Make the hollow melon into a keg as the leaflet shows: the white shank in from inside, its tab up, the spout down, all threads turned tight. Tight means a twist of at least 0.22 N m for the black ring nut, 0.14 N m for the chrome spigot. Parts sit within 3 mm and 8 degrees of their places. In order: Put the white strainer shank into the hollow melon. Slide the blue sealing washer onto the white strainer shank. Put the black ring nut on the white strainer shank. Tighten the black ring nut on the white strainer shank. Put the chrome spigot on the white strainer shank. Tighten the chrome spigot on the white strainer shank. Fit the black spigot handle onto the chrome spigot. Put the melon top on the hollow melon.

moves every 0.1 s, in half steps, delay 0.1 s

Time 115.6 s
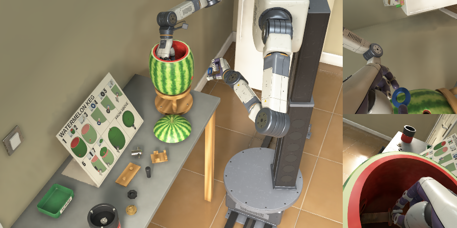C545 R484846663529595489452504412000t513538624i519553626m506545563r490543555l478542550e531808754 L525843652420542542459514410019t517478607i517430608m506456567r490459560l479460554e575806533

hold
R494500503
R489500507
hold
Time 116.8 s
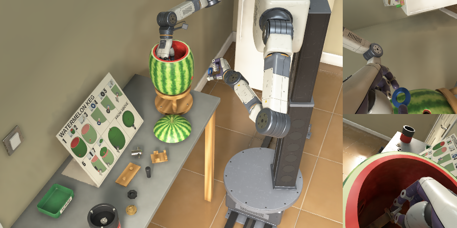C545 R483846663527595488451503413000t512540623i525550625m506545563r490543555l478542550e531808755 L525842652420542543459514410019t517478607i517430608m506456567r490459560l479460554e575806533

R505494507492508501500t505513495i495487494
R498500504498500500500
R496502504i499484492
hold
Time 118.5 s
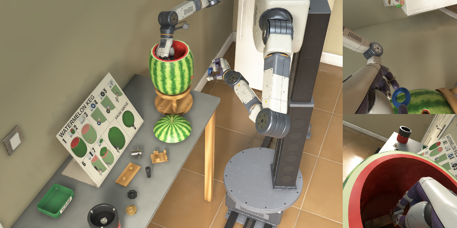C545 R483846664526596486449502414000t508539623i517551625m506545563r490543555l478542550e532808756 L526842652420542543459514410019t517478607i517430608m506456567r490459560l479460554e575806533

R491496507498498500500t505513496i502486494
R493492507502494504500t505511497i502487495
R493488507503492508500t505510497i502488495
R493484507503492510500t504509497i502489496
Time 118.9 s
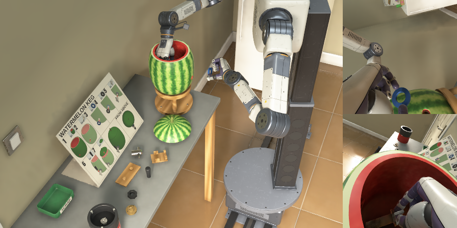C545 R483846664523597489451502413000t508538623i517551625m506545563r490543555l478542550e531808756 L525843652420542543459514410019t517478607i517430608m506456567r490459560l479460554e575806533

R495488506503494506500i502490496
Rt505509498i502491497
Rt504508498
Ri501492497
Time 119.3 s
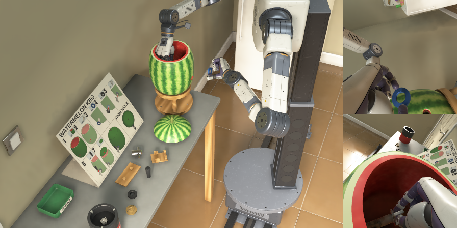C545 R482844665519598492454502411000t508538623i518551625m506545563r490543555l478542550e531807756 L525842652420542542459514410019t517478607i517430608m506456567r490459560l479460554e575806533

Rt504508498
hold
hold
R498496500500508498500i500493497
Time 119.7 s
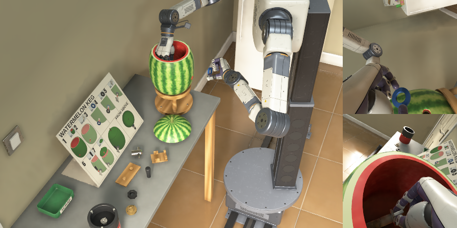C545 R482844665519598492454501411000t508538623i518551625m506545563r490543555l478542550e531807756 L525842652420542542459514410019t517478607i517430608m506456567r490459560l479460554e575806533

R500496498502518496500
R504496496507526495500
R506496497509534491500
R507496495509540491500
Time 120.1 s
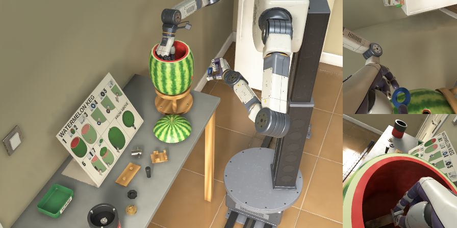C545 R483843664522597492439507421000t508538623i517552625m506545563r490543555l478542550e531807756 L525843652420542542459514410019t517478607i517430608m506456567r490459560l479460554e575806533

R507496495511544491500
R504496496511544491500
R500496496511544489500
R500498496509540491500
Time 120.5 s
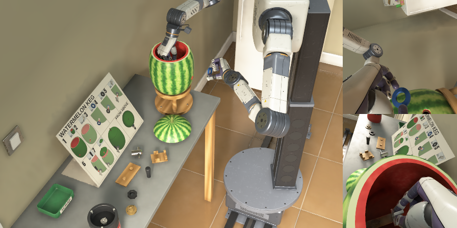C545 R484843664526596491417518446000t508538623i517552625m506545563r490543555l478542550e530808753 L525843652420542542459514410019t517478607i517430608m506456567r490459560l479460554e575806533

R500498498509532493500
R502498500507524495500
R500498500504518496500
hold
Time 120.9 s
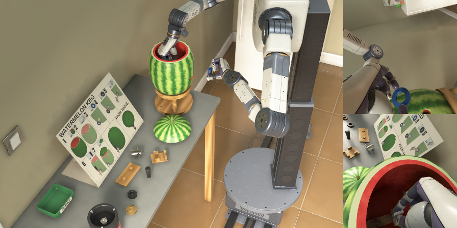C545 R484842663528595490409523464000t508538623i517552625m506545563r490543555l478542550e529808750 L525843652420542542459514410019t517478607i517430608m506456567r490459560l479460554e575806533

R500500500502502500500
hold
hold
R502500498
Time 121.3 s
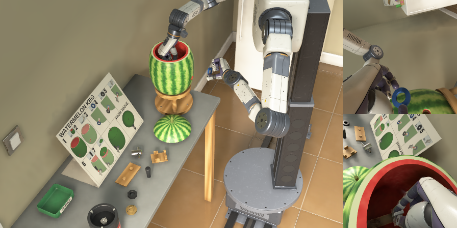C545 R484842663528596491409523466000t508538623i517552625m506545563r490543555l478542550e528808750 L525843652420542542459514410019t517478607i517430608m506456567r490459560l479460554e575806533

R502502496498494496500
R505504494499490492500
R506504497497494492500
R508506497497498494500
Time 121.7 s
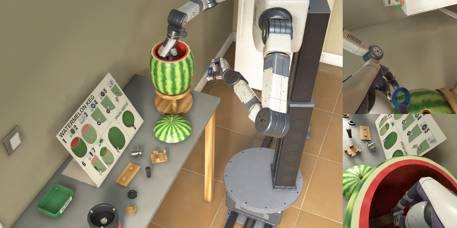C545 R485843663532594491412527461000t508538623i517552625m506545563r490543555l478542550e528808749 L525843652420542542459514410019t517478607i517430608m506456567r490459560l479460554e575806533

R508506497
R509504495498500496500
R509504495499500494500
R508504497499500494500
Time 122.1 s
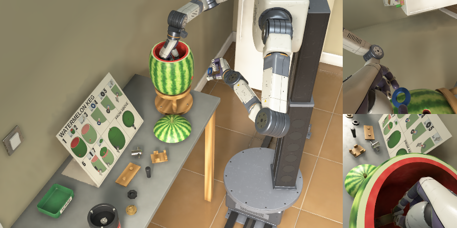C545 R488844662537593490413530461000t508538623i517552625m506545563r490543555l478542550e529809749 L525843652420542542459514410019t517478607i517430608m506456567r490459560l479460554e575806533

hold
R502502500498500500500
R500500500
hold
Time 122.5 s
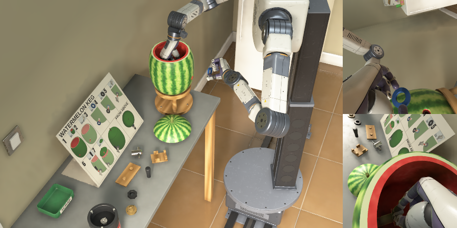C545 R488844661537592489413530460000t508538623i517552625m506545563r490543555l478542550e529810749 L525843652420542542459514410019t517478607i517430608m506456567r490459560l479460554e575806533

hold
R502502498498494498500
R504504498494488495500
R506506499494486495500
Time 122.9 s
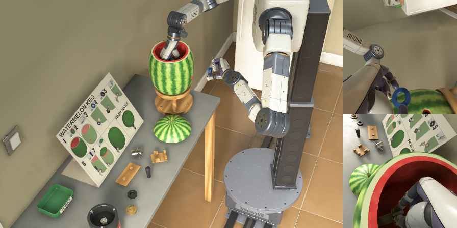C545 R489845661539591489416531455000t508538623i517552625m506545563r490543555l478542550e529810749 L525843652420542542459514410019t517478607i517430608m506456567r490459560l479460554e575806533

R508506499494484495500
R508504497492480499500
R508502497492476503500
R510502497492476503500
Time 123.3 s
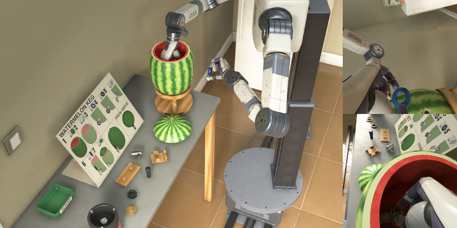C545 R491845660541591491424528441000t508538624i517552625m506545563r490543555l478542550e530810750 L525843652420542542459514410019t517478607i517430608m506456567r490459560l479460554e575806533

R510500497492476503500
R510500499491476507500e503496510
R508500499491478509500
R510500499493478509500
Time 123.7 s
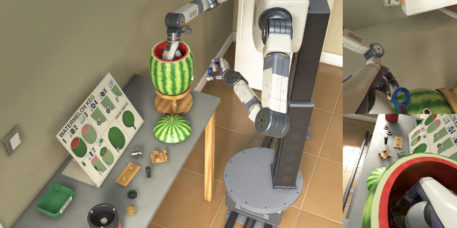C545 R492846660538592491433521429000t509537624i517552625m506545563r490543555l478542550e531810752 L525843652420542542459514410019t517478607i517430608m506456567r490459560l479460554e575806533

R512500497493478507500
R510498497493478507500
R510498497493480507500
R510500499495482508500
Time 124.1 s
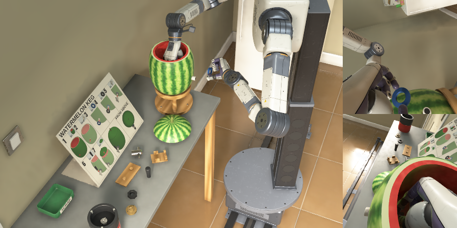C545 R494845660534594493444514418000t509537624i517552625m506545563r490543555l478542550e532810753 L525843652420542542459514410019t517478607i517430608m506456567r490459560l479460554e575806533

R510502499495482508500
R510502499495486506500
R510500499
R510500497498498502500
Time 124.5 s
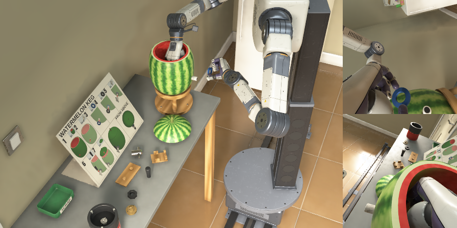C545 R496845659531595493452509413000t510537624i517552625m506545563r490543555l478542550e533811754 L525843652420542542459514410019t517478607i517430608m506456567r490459560l479460554e575806533

R510500497
R510500497498498500500
R508500499498500500500
hold
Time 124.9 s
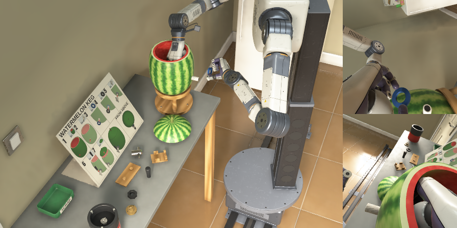C545 R498845659530595492453507412000t510537624i517552625m506545563r490543555l478542550e534812755 L525843652420542542459514410019t517478607i517430608m506456567r490459560l479460554e575806533

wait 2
Rt502514495i502487495m500500501r500500501l501500501
Rt502518494i503483493
Rt502518493
Ri503483492
Rt502518493m500500499r500500499
hold
R502500498t501518493i501485493
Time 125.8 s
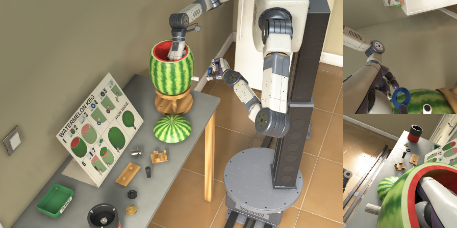C545 R498846659530595491452507413000t510537624i519552625m506545563r490543556l479542551e534812755 L525843652420542542459514410019t517478607i517430608m506456567r490459560l479460554e575806533

R504500496
R507500495t499517493i499486494
Rt499517494i495489496
Rt502517494
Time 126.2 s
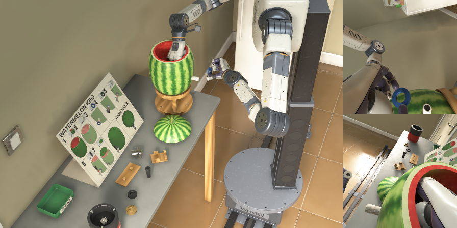C545 R499846658530595491452507413000t508538623i522551625m506545563r490543556l479542551e534812755 L525843652420542542459514410019t517478607i517430608m506456567r490459560l479460554e575806533

Ri500485493
Ri503482492
L498502500
Rt504517494i500486493 L492512501503498506500
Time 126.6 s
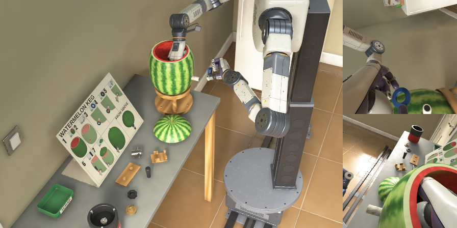C545 R499845658531595491452507413000t507537623i519551625m506545563r490543556l479542551e534812755 L525843652420542542459514410019t517478607i517430608m506456567r490459560l479460554e575806533

L484524500506496515500
L478538500510496521500
Ri503484493 L472544499510494523500
R500500500 L472544497510494521500
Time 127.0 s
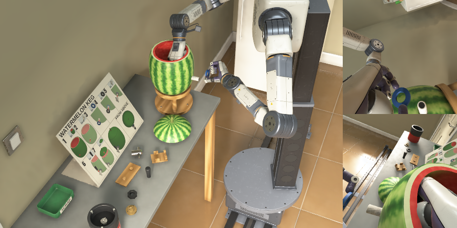C545 R499846658531595491452507413000t506537623i517551625m506545563r490543556l479542551e534812755 L521848652415530542460514409019t517478607i517431608m506456567r490459560l479460554e592817542

L474536499508494519500
L478524502505496513500
L481508504
L488500503
